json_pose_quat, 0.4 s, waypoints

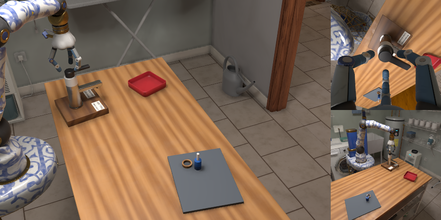R 365 265 1063, 0 -1 -100, 99 14 0, 59, tips 0 -37 147, 32 18 147, -32 18 147. Base. Camera 238 -1134 1847, 28 75 -60, 93 -38 -3
{"arm": {"position": [0.365, 0.265, 1.063], "rotation": [0.003, 0.656, 0.755, -0.004], "gripper": 0.059, "thumb": [0.000, -0.037, 0.147], "index": [0.032, 0.018, 0.147], "middle": [-0.032, 0.018, 0.147]}, "base": [0.000, 0.000, 0.000]}

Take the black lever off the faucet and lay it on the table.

{"arm": {"position": [0.364, 0.267, 1.053], "rotation": [-0.001, 0.658, 0.753, -0.002], "gripper": 0.050, "thumb": [0.000, -0.032, 0.147], "index": [0.027, 0.015, 0.147], "middle": [-0.027, 0.015, 0.147]}}
